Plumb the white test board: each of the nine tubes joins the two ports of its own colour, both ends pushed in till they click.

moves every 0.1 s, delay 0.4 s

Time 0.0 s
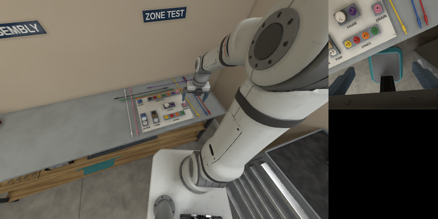C555 R542627356500600500600500496110e539513282 E503555

hold
B502500505
B507500518
B514500537
R499501501 B520501557
B525501575
R499500500 B527502586
R499500500 B528503593
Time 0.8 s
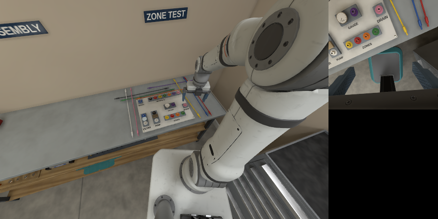C555 R542627356500600500600500496110e539513281 E503555

B526504590
B522505581
R500499499 B518507562
B510508537
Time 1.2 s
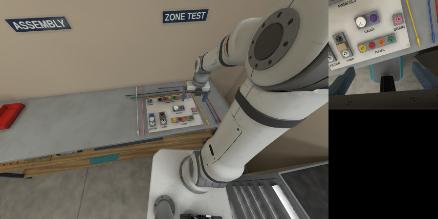C555 R542627356500600500600500496110e540513280 E503555

R501500500
R502499498
R501499499
hold
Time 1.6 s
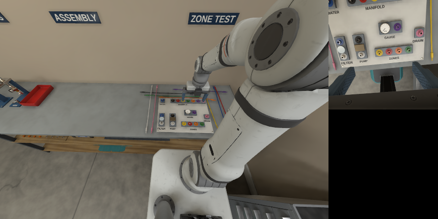C555 R542627356500600500600500496110e539513280 E503555

hold
hold
hold
hold
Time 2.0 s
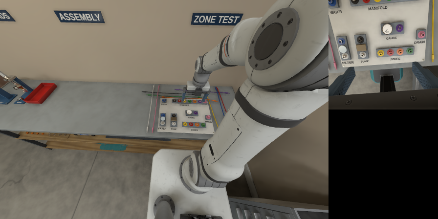C555 R542627356500600500600500496110e539513282 E503555

B500500500
R500503500e500504500
R500511500e500511500
R500518500e500518500
R500524500e500521502
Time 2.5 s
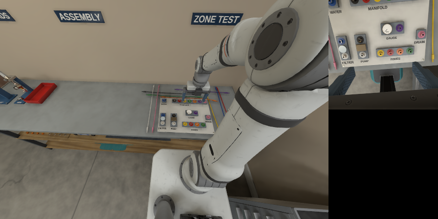C555 R542627356500600500600500496110e539513282 E503555

R500527500e500522504
R500524500e500521502
R500520500e500521500
R500519499e500521499
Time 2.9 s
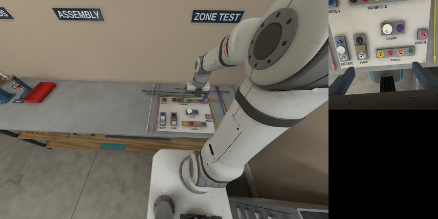C555 R542627356500600500600500496110e539513282 E503555

R500520500e500521499
R500520500e500521499
R500517500e500521498
R500511500e500517496
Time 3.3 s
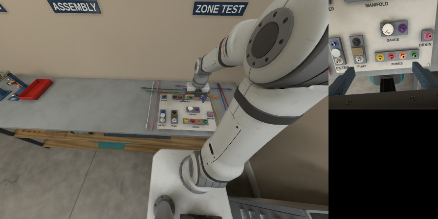C555 R542629356500600500600500496110e539514283 E503555

hold
hold
hold
hold
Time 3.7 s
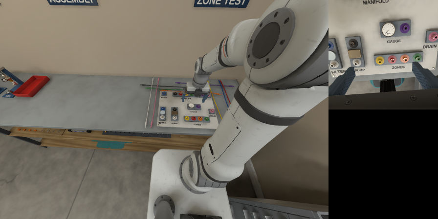C555 R542629356500600500600500496110e539514282 E503555

hold
E495497
E476487
E452473
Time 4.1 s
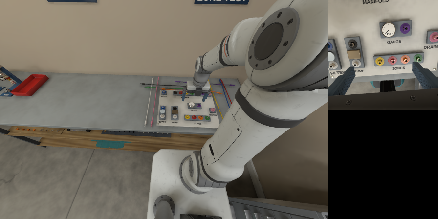C555 R542627357500600500600500496110e539513282 E503555

E437465
E445469
hold
hold
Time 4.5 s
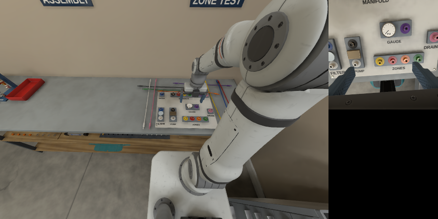C553 R536628358500600500600500501110e537513283 E500553

hold
hold
hold
hold
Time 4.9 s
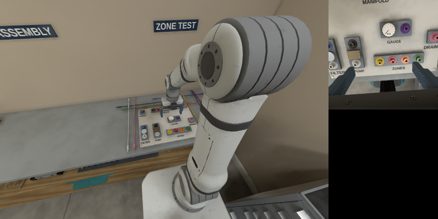C546 R509630361500600500598500522110e525516288 E488546

hold
R514501500496500499460
R528503500492500498460
R541508501489500497460
R548511501486500497460
R552513502485500496460
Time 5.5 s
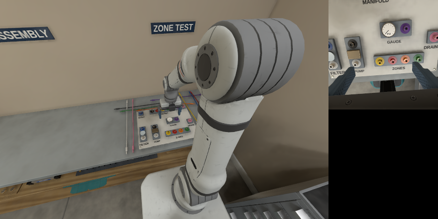C546 R508630361500600499597500523110e524516288 E487546

R553514502485500496460
R553515501485500496460
R554515501485500496460
R554515502485500496464
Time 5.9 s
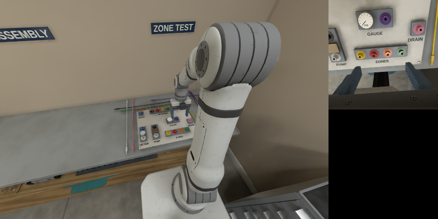C546 R526633362504598481597500523079e526518297 E487546

R554514503486500496500
R554513503486499496500
R554512503487499496500
R554512503488500496500
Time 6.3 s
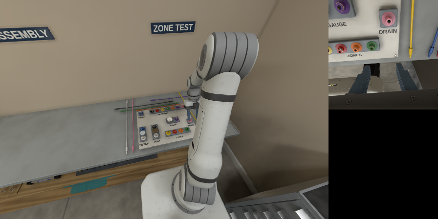C546 R548640362508591460597501523043e533524314 E487546

R553512503489500496500
R549514502490499497500
R542517500491499497500
R529519498
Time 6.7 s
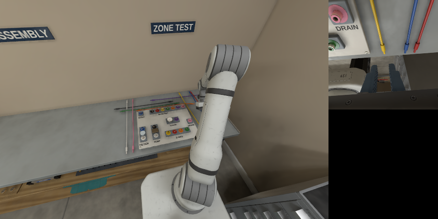C546 R571645364513581443597501523021e543534329 E487546

R517518497497499498500
R507511497
hold
hold
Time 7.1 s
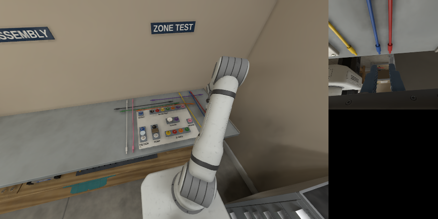C546 R590652364515572432597501523021e554545339 E487546

R500500500
R500502500
R502508495500501500500
R504515490
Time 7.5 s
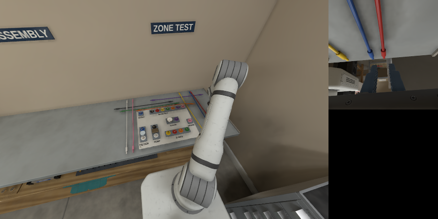C546 R593656363517571431597500524021e557550342 E487546

R505520488500501500500
R504520489
R503517492
R502513495
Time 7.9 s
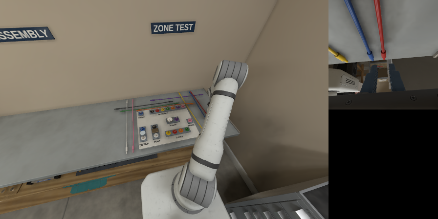C546 R594658362516570431597500523021e558550342 E487546

hold
R500502500
hold
hold
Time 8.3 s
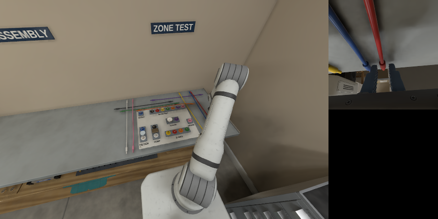C546 R595666358516570431598500522021e560553344 E487546

R500501500500500500479
hold
hold
R501501500501500500500
hold
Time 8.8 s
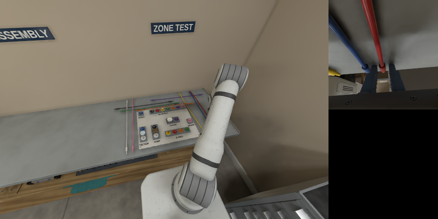C546 R595667358516570431597500522021e561554344 E487546

hold
hold
hold
R499487500502499500500
